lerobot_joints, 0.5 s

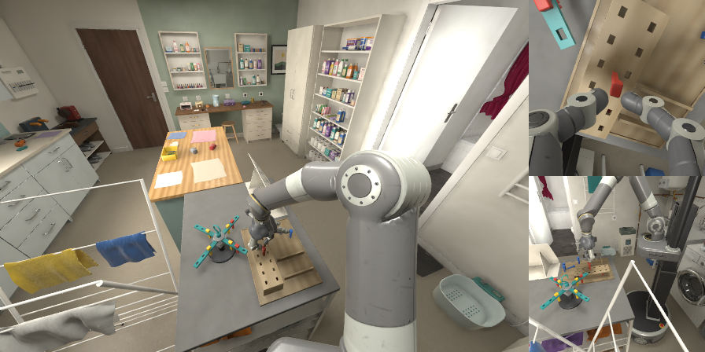R joints 0 28 37 116 -42 49 85, 488 241 1033, 8 -2 -100, 74 -67 7, 13, tips 0 -22 175, 30 119 162, 0 15 176, -30 122 160. Torso joints 853. Base. Camera 27 170 1738, 80 12 -58, 14 -99 0
{"j1.pos": 0.1, "j2.pos": 27.5, "j3.pos": 37.0, "j4.pos": 116.0, "j5.pos": -42.5, "j6.pos": 49.0, "j7.pos": 84.9, "grip.pos": 8, "thumb_x.pos": 0.0, "thumb_y.pos": -21.6, "thumb_z.pos": 175.2, "index_x.pos": 30.3, "index_y.pos": 118.8, "index_z.pos": 162.2, "middle_x.pos": 0.0, "middle_y.pos": 14.6, "middle_z.pos": 176.2, "ring_x.pos": -30.3, "ring_y.pos": 121.6, "ring_z.pos": 159.8, "t1.pos": 852.5, "forward.pos": 0.0, "left.pos": 0.0, "turn_left.pos": 0.0}

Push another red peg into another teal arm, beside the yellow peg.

{"j1.pos": -3.8, "j2.pos": 28.8, "j3.pos": 33.6, "j4.pos": 113.3, "j5.pos": -42.6, "j6.pos": 53.4, "j7.pos": 94.7, "grip.pos": 13, "thumb_x.pos": 0.0, "thumb_y.pos": -22.2, "thumb_z.pos": 176.5, "index_x.pos": 30.3, "index_y.pos": 126.3, "index_z.pos": 155.6, "middle_x.pos": 0.0, "middle_y.pos": 20.6, "middle_z.pos": 178.3, "ring_x.pos": -30.3, "ring_y.pos": 125.0, "ring_z.pos": 157.2, "t1.pos": 852.5, "forward.pos": 0.0, "left.pos": 0.0, "turn_left.pos": 0.0}
